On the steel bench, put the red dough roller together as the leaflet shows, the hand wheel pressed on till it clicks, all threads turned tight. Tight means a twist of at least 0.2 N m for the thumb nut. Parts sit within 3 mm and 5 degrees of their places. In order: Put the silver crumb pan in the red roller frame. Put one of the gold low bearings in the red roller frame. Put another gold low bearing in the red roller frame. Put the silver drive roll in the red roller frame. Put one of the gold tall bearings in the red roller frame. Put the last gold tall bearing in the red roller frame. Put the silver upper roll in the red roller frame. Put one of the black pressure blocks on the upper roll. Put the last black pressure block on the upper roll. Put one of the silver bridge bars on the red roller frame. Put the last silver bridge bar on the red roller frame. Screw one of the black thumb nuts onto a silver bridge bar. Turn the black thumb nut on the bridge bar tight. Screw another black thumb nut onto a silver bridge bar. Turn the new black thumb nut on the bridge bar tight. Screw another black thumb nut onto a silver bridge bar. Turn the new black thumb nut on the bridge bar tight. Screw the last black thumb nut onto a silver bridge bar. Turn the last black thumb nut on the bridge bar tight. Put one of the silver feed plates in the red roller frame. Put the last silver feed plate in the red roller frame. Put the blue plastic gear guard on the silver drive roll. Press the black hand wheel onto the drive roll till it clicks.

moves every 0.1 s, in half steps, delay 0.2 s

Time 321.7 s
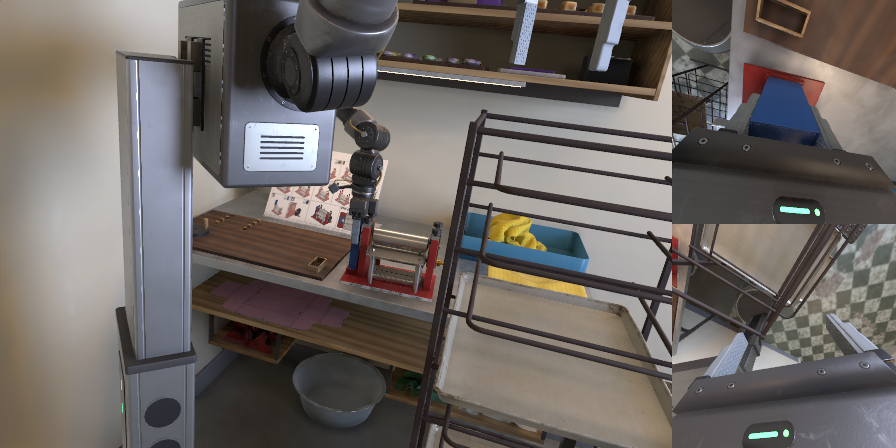C518 R570495409500600500545500411110e525428364 L531622585500600500525500597066e489519615

hold
L500500500500500500510
hold
hold
hold
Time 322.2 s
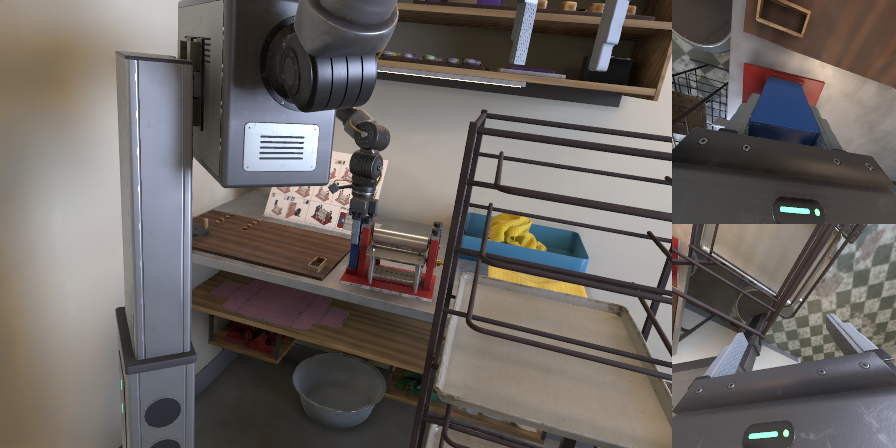C518 R570495409500600500545500411110e525428364 L531622585500600500525500597066e489519615

L500500500
hold
L500486500
L500462500
L500436500
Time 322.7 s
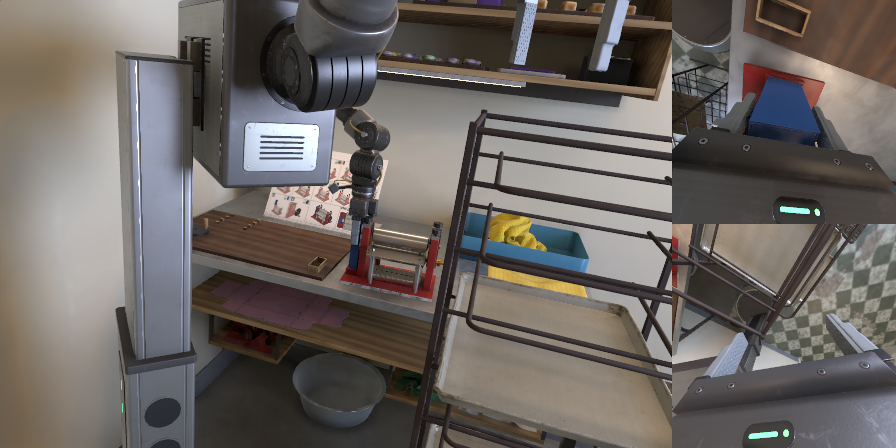C518 R570495409500600500545500411110e525428364 L531620585500600500525500597076e489519615

L498422500e493448511
L478430506501500506500e485450514
L444456520501498514500e475462516
L411484533502498520500
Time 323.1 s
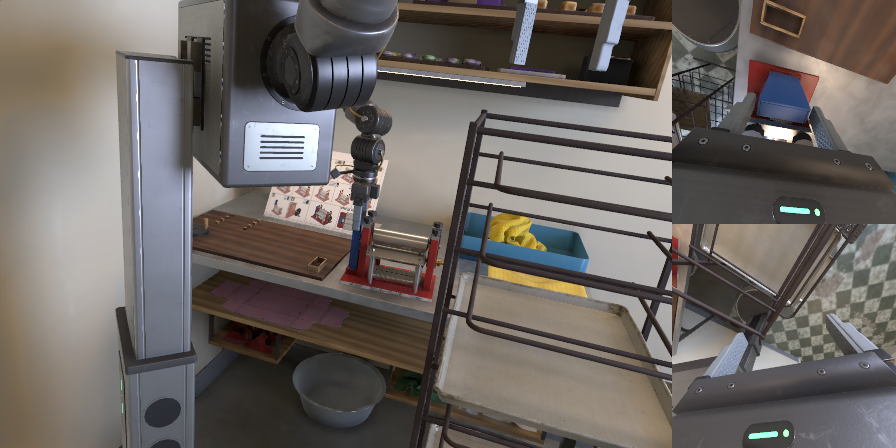C518 R570495409500600500545500411110e525428363 L530608586499600500525500597076e487510617

L391498541502498524500
L382506544505498526528
L380510544505496528500e456494518
L378512544505496528500e459488516
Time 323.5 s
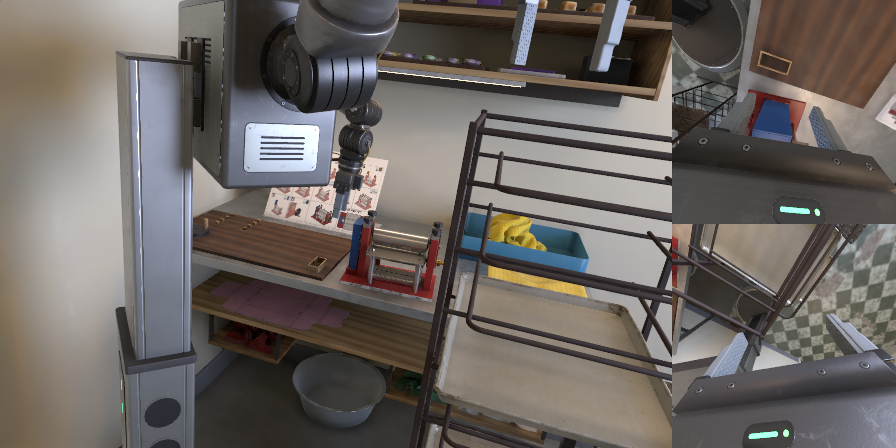C518 R570495409500600500545500411110e524429364 L510606593485599502523502597076e478507622

L382512542505498526500e463490514
L382514542505498526500
L380516544505496528500
L380518544505496528500
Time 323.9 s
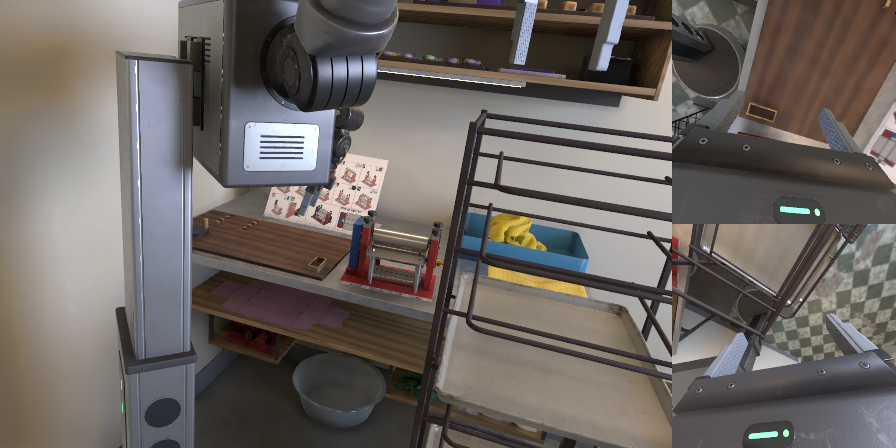C518 R570495409500600500545500411110e525428363 L487608601467594504521503598104e470506625

L382518544505498526500
L382518544505498526500
L382520542507498527500
L385520541507498527500e472522503
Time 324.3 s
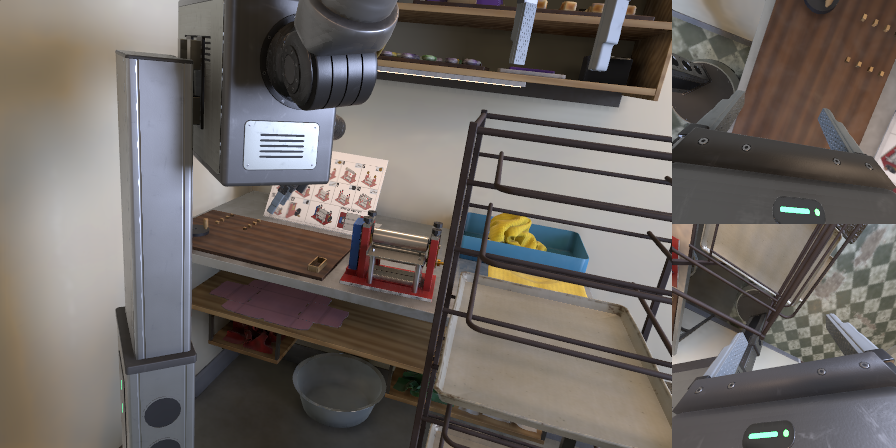C518 R570495410500600500545500411110e525428363 L459613611449586506518504598104e460510627

L385520541507498525500e472518503
L385522541505498526500e470526501
L384526542505498526500e466536499
L385528541507498525500
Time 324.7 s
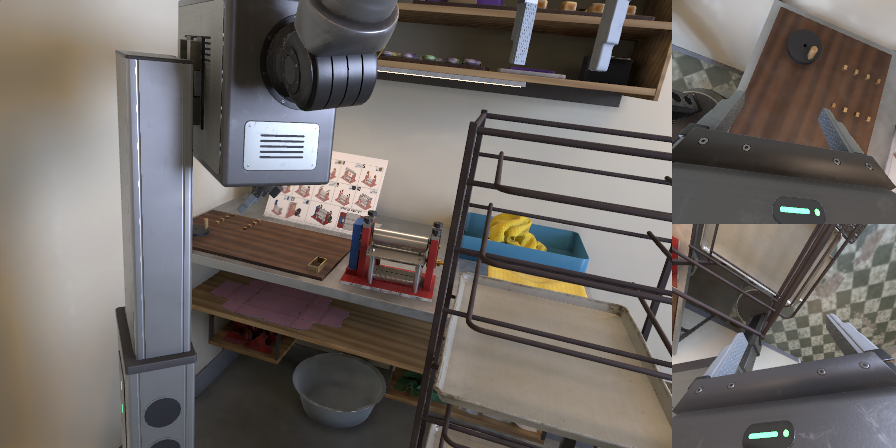C518 R570495409500600500545500411110e525428363 L437617619434575508515504599104e454514627

L387530541507498525500
L391532541507498525500
L397536538506498523500
L411540533506500522500e486564483
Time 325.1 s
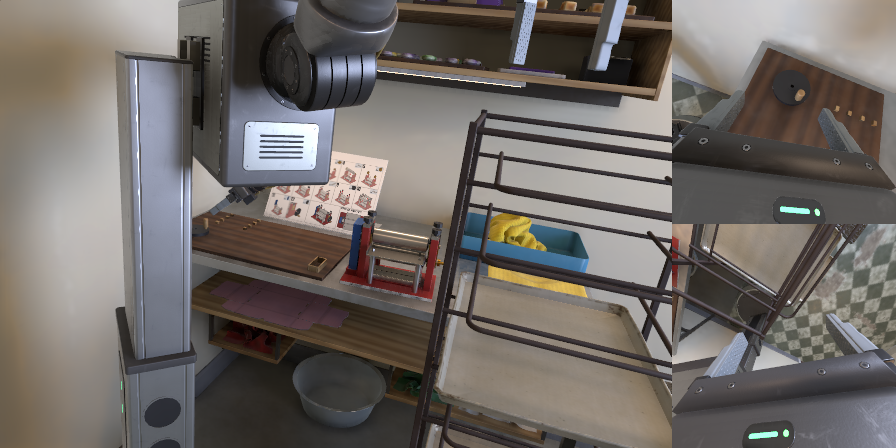C518 R570495409500600500545500411110e525428363 L417623626423563509513503599104e449523626

L426540527506500520500e494566480
L450538519505500514500e502558480
L475530511503500508500e506544483
L492520503500500504500e503530488
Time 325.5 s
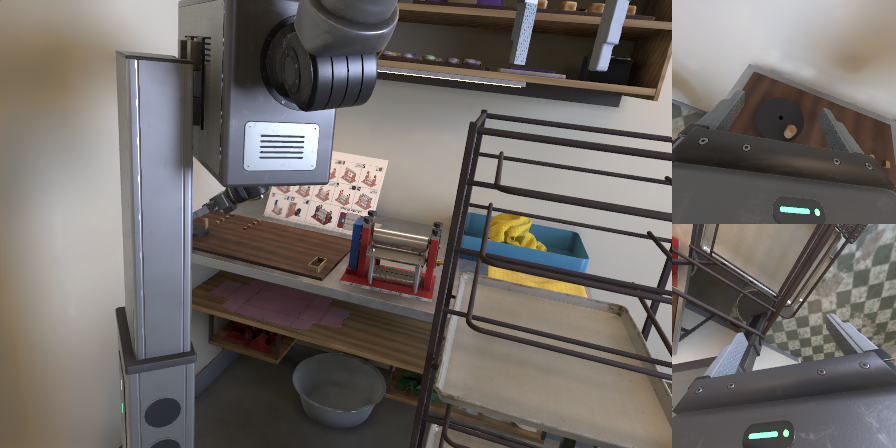C518 R570495409500600500545500411110e525428363 L401630631415552510512501599104e449536623

L498510498e501514494
hold
hold
hold
